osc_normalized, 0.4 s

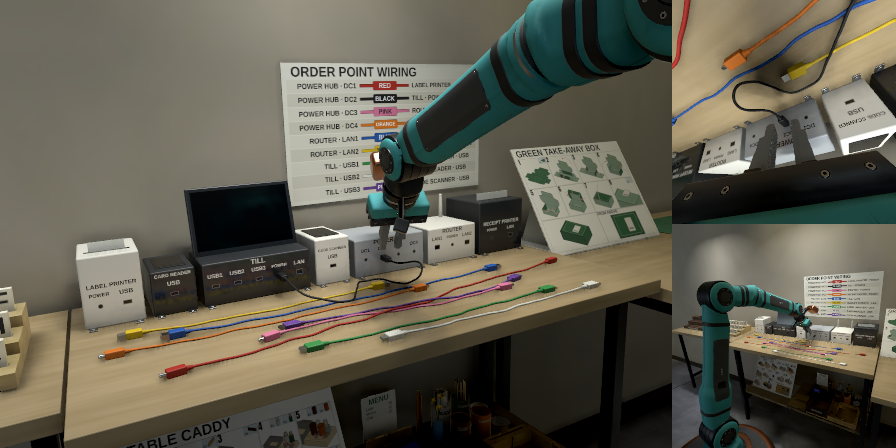R 832 -27 90, 57 -10 -82, 17 99 0, 21. Camera -97 413 330, 93 -32 -19, -34 -94 -5

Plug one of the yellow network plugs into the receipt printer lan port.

[-0.012, 0.049, 0.000, -0.003, -0.007, -0.441, 0.63]
